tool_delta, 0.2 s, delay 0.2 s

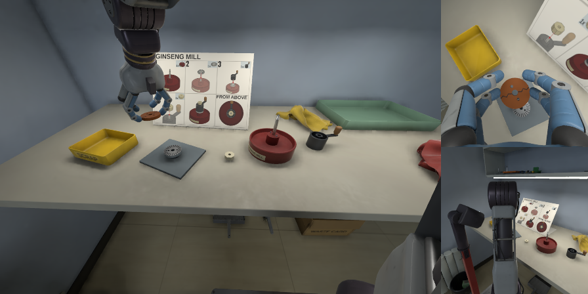R -217 175 418, -30 89 34, 76 1 65, 30, tips 18 -25 145, 18 21 144, -18 34 146, -18 -33 147. Camera 317, 0 60 80, 100 0 0

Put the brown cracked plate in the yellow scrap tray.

R554421540511503482499t500499500i500500500m500487498r500513497
